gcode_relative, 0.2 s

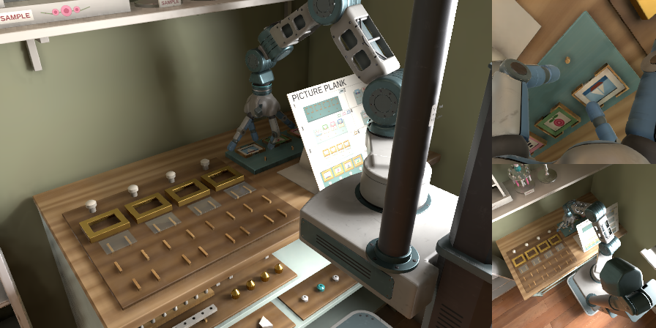R 575 -50 73, 0 0 -100, 100 1 0, 58, tips 0 -39 157, 124 0 139, 0 39 157, -124 0 138. Base. Camera -375 694 645, 72 -51 -48, -59 -80 -4

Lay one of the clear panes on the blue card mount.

G91 G1 X-7.6 Y46.4 Z0.6 A0.0 B0.0 C0.0 S58.3
